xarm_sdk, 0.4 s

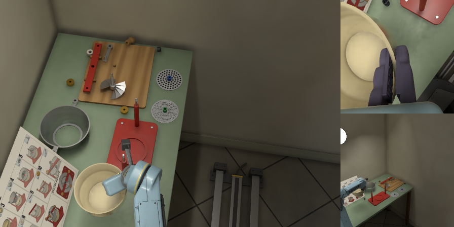R 478 -401 284, 40 -40 -82, -77 -64 -6, 5. Base. Camera 318 143 1473, 4 -55 -84, -99 -14 4
arm.set_servo_cartesian([477.6, -401.1, 284.4, -175.9, -34.4, -52.6])
arm.set_gripper_position(62)
base.move(0.0, 0.0, 0.0)

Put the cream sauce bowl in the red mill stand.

arm.set_servo_cartesian([476.6, -401.0, 285.5, -175.0, -34.4, -53.1])
arm.set_gripper_position(5)
base.move(0.1, -18.4, 0.0)
